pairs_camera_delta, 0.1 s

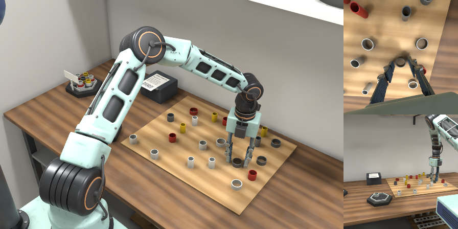R 221 146 1254, -1 80 60, 94 22 -28, 46. Base. Camera 907, 1 -80 -60

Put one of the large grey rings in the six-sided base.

position x=+0 y=-1 z=+0 rotation rx=+0.0 ry=+0.0 rz=-0.1 grip=-17 | base forward=+0 left=+0 turn_left=+0.0
